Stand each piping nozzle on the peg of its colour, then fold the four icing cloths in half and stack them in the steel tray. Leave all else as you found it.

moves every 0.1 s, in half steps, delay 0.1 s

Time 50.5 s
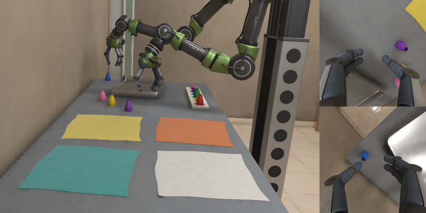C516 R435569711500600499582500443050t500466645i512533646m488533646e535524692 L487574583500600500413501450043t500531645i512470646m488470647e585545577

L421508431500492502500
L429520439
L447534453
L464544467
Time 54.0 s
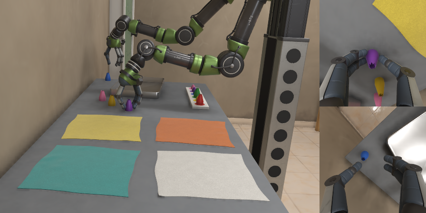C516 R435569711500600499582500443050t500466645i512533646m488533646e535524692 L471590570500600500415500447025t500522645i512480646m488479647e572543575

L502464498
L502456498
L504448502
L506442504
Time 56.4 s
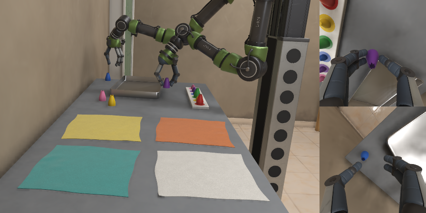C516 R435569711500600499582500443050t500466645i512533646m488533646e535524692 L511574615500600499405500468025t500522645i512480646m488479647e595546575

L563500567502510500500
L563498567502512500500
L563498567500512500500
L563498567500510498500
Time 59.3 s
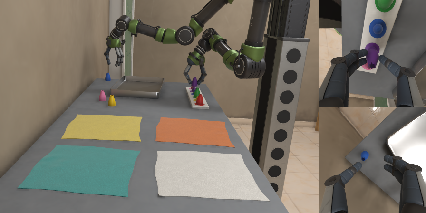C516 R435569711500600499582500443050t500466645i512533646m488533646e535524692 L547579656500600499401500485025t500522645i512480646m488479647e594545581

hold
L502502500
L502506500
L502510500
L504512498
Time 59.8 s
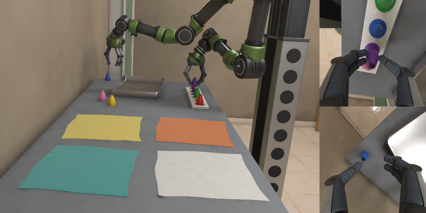C516 R435569711500600499582500443050t500466645i512533646m488533646e535524692 L547580656500600500401500485025t500522645i512480646m488479647e594545581

L504514498
L502514498
L502514498502502502500
L502514498
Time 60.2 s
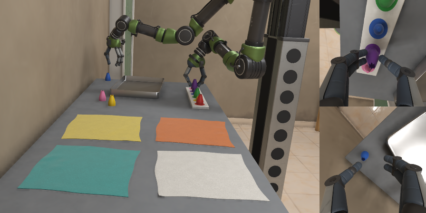C516 R435569711500600499582500443050t500466645i512533646m488533646e535524692 L547582656500600499401500485025t500522645i512480646m488479647e594545580

L502514498
L502514500
L502514498
L502514500
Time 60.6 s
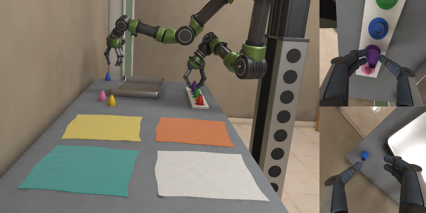C516 R435569711500600499582500443050t500466645i512533646m488533646e535524692 L547585656500600500401500486025t500522645i512480646m488479647e594546579

L502512498
hold
L502504498
hold
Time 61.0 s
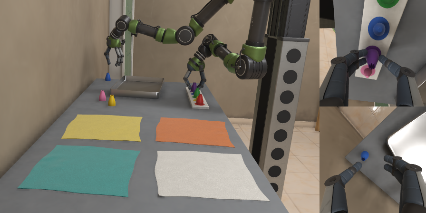C516 R435569711500600499582500443050t500466645i512533646m488533646e535524692 L547587656500600500401500486025t500522645i512480646m488479647e594546578

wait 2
Lt500499500m500501500
Lt500499500i500501500m500501500
Lt500501500i500499500m500499500
Lt500503500i500497500m500497500
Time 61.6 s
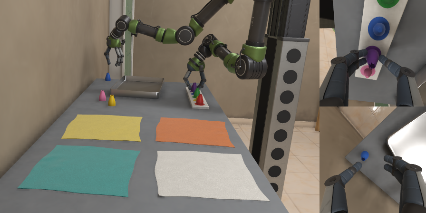C516 R435569711500600499582500443050t500466645i512533646m488533646e535524692 L547587656500600500401500486026t500523645i512480646m488479647e594546578

Lt500504500i500495500m500496500
Lt500507500i500492500m500492500
hold
Lt500504500i500495500
hold
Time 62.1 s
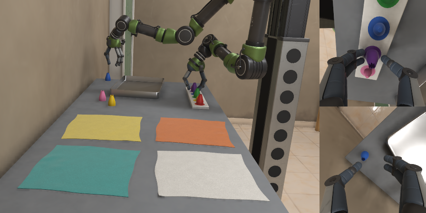C516 R435569711500600499582499443050t500466645i512533646m488533646e535524692 L547587656500600500401500486039t500529645i512473646m488472647e594546578

hold
Lt500501500
hold
L502494498
L502482498
L502466498
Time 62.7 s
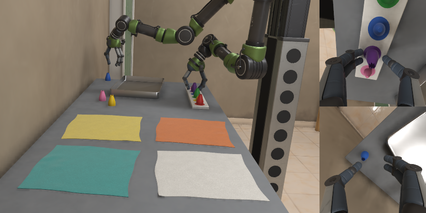C516 R435569711500600499582500443050t500466645i512533646m488533646e535524692 L547586656500600500401500486043t500531645i512471646m488470647e594546578

L502452500
L502448500
L502450500
L502460500
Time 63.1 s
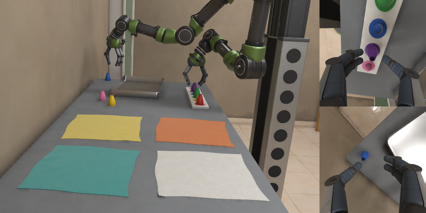C516 R435569711500600499582500443050t500466645i512533646m488533646e535524692 L547579656500600500401500486043t500531645i512471646m488470647e594546580

L502474498
hold
hold
hold
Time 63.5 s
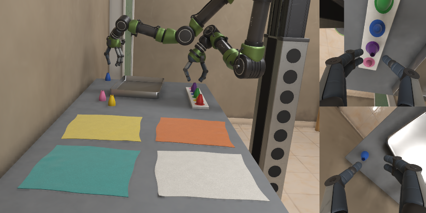C516 R435569711500600499582499443050t500466645i512533646m488533646e535524692 L547575656500600500401500486043t500531645i512471646m488470647e594545581

hold
L496498496500498500500
L490498494
L480498490
L468500484500496500500
L456500477
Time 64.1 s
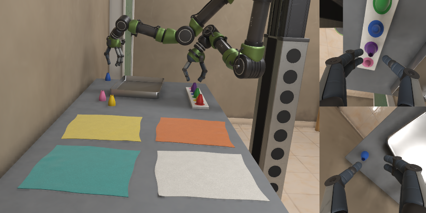C516 R435569711500600499582500443050t500466645i512533646m488533646e535524692 L546575655500600500401500485043t500531645i512471646m488470647e593545581

L444500471500494500500
L432498465500492500500
L423498461500492502500
L415498457500490502500
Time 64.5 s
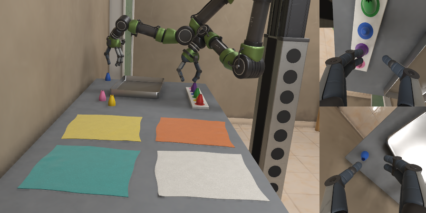C516 R435569711500600499582500443050t500466645i512533646m488533646e535524692 L537575651500600500402500482043t500531645i512471646m488470647e592545581

L409498455500490502500
L405498451500490500500
L403496451500490502500
L401498449500490502500
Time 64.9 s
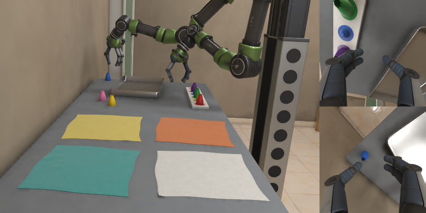C516 R435569711500600499582500443050t500466645i512533646m488533646e535524692 L523575644500600500403500477043t500531645i512471646m488470647e590545583

L401496451500490502500
L401498449500490502500
L401498451500488500500
L401498451500488500500
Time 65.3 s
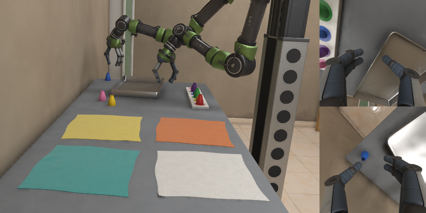C516 R435569711500600499582500443050t500466645i512533646m488533646e535524692 L506575637500600500404500472043t500531645i512471646m488470647e584544585

L401496451500488502500
L401496451500490502500
L401496449498490502500
L401496449498490502500
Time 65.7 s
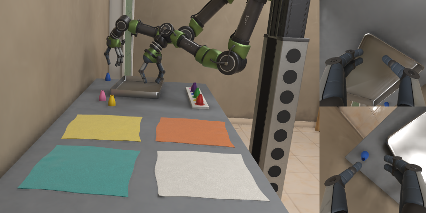C516 R435569711500600499582500443050t500466645i512533646m488533646e535524692 L490575629500600500406501466043t500531645i512471646m488470647e576542588

L401496449500490502500
L401498451500490502500
L401498451500490500500
L401498451500490500500
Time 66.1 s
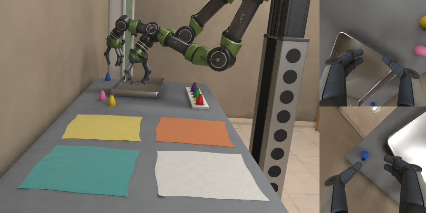C516 R435569711500600499582500443050t500466645i512533646m488533646e535524692 L474575621500600500408500460043t500531645i512471646m488470647e565539590

L401496451500488500500
L403496451500490502500
L405496451500490502500
L409498453
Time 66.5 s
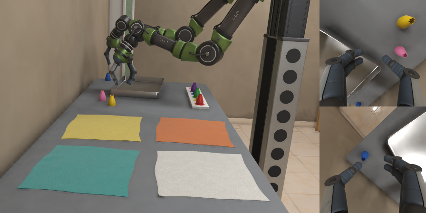C516 R435569711500600499582500443050t500466645i512533646m488533646e535524692 L457575613501600500411501455043t500531645i512471646m488470647e553533591

L415502457
L429516463
L442530469
L462540479
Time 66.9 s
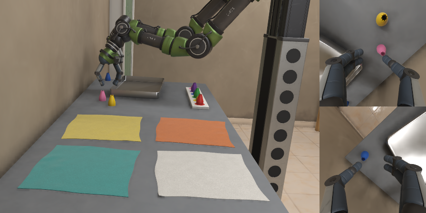C516 R435569711500600499582500443050t500466645i512533646m488533646e535524692 L443575606501600500412501453043t500531645i512471646m488470647e541526591

L480542488
L492534494
L500526498
L502520498
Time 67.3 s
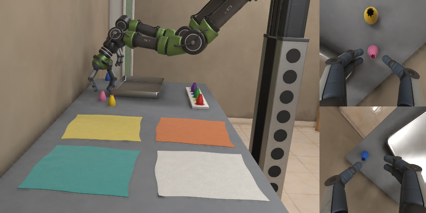C516 R435569711500600499582500443050t500466645i512533646m488533646e535524692 L438582604501600500412500453043t500531645i512471646m488470647e537523590

L502518500
L502524498
L502528498
L502528498
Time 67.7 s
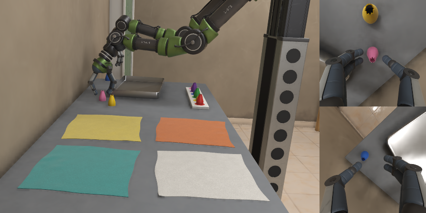C516 R435569711500600499582500443050t500466645i512533646m488533646e535524692 L437586604500600500412500453043t500531645i512471646m488470647e537523590

L502524498
hold
L504506500
hold
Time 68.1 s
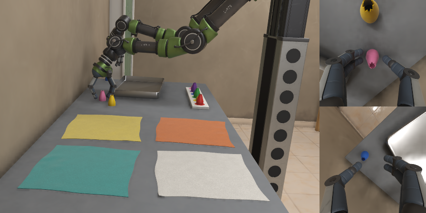C516 R435569711500600499582500443050t500466645i512533646m488533646e535524692 L437590604500600500412500453043t500531645i512471646m488470647e536523590

hold
hold
Lt500496500i500503500m500504500
L502498498t500490501i500510501m500505500
Lm500505500
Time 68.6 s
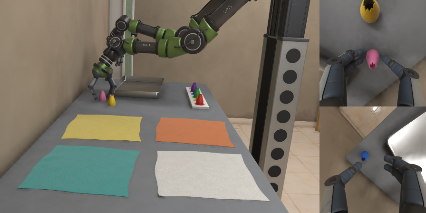C516 R435569711500600499582500443050t500466645i512533646m488533646e535524692 L438590604500600500412500453040t500529645i512472646m488472647e536523590

Lt500495500i500505500m500505500
Lt500497500i500503500m500505500
Lm500501500
Lt500495499i500504499m500501499
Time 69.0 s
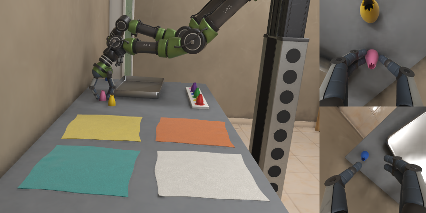C516 R435569711500600499582500443050t500466645i512533646m488533646e535524692 L438590604500600500412500453027t500522646i512479647m488477647e536523590

hold
Li500504498m500503499
Li500504499
hold
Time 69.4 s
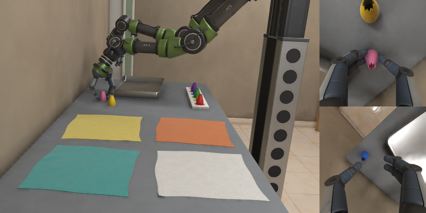C516 R435569711500600499582500443050t500466645i512533646m488533646e535524692 L438590604500600500412500453025t500521646i512480647m488477646e536523590

Lt500496499m500502500
hold
hold
L502494500
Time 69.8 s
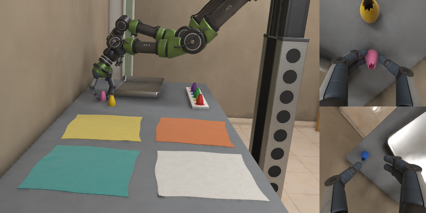C516 R435569711500600499582500443050t500466645i512533646m488533646e535524692 L438590604500600500412500453025t500521646i512480647m488477646e536523590

L502490500
L502484500
L502476498
L504468498
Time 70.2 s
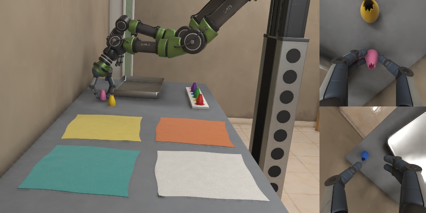C516 R435569711500600499582500443050t500466645i512533646m488533646e535524692 L437589604500600500412500453025t500520646i512480647m488477647e536523590

L504460498
L504450498
L506444500
L516442506
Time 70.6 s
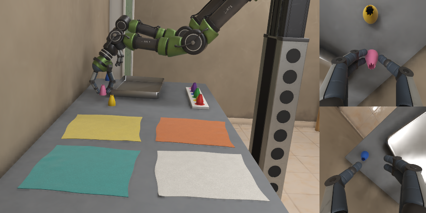C516 R435569711500600499582500443050t500466645i512533646m488533646e535524692 L438583604500600500412500453025t500520646i512480647m488477647e537523590

L530444516500502500500
L548458527500504500500
L560474535500506500500
L571488539500508500500
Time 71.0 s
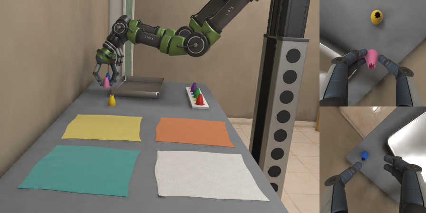C516 R435569711500600499582499443050t500466645i512533646m488533646e535524692 L442574607500600500411500454025t500520646i512480647m488477647e540526591

L575494543500508500500
L579498545500508500500
L579500547500508498500
L581500547500508498500
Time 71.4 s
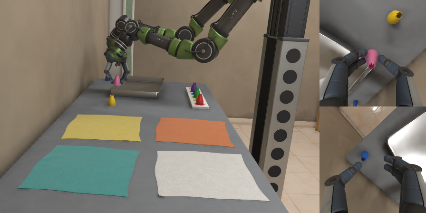C516 R435569711500600499582499443050t500466645i512533646m488533646e535524692 L454574614499600500409499458025t500520646i512480647m488477647e549532591

L579498547500510498500
L581498547500510500500
L579498547500510500500
L581500547500508500500
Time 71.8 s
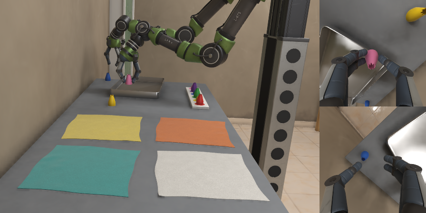C516 R435569711500600499582499443050t500466645i512533646m488533646e535524692 L466574622500600500407499462025t500520646i512480647m488477647e558536592

L581500547500508498500
L581500547500508498500
L579498547502508498500
L579498547502508500500
